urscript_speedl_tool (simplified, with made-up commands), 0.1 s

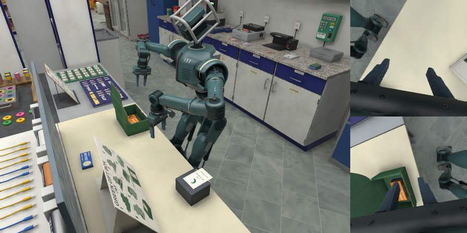R -239 693 1491, -15 99 -7, 89 17 42, 40. L -101 767 1047, -1 100 1, -60 0 -80, 80. Base. Camera 906, -1 54 84, 100 1 0

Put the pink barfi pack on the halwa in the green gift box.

right: speedl(in_tool([0.000, 0.000, 0.000, 0.00, 0.00, 0.00]), a=5)
right: rq_move(163)
left: speedl(in_tool([0.236, 0.131, -0.014, -0.01, 0.01, -0.59]), a=5)
left: rq_move(57)
set_base([0.000, 0.000, 0.00])
